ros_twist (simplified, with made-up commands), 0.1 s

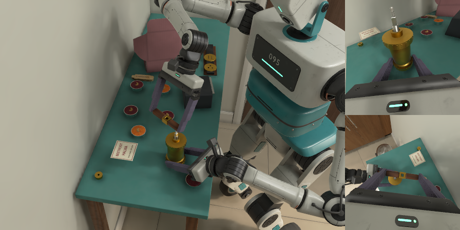R 489 -64 208, 42 12 -90, 29 -96 1, 115. L 466 -38 19, 32 -81 -50, -93 -37 0, 69. Base. Camera 859 625 1025, -34 -61 -72, -88 48 1

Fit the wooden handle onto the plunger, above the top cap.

right_twist: {linear: {x: 0.006, y: 0.004, z: -0.030}, angular: {x: 0.00, y: 0.00, z: 0.00}}
right_gripper: {position: 0.105}
left_twist: {linear: {x: 0.000, y: 0.000, z: 0.000}, angular: {x: 0.00, y: 0.00, z: 0.00}}
left_gripper: {position: 0.059}
cmd_vel: {linear: {x: 0.000, y: 0.000}, angular: {z: 0.00}}
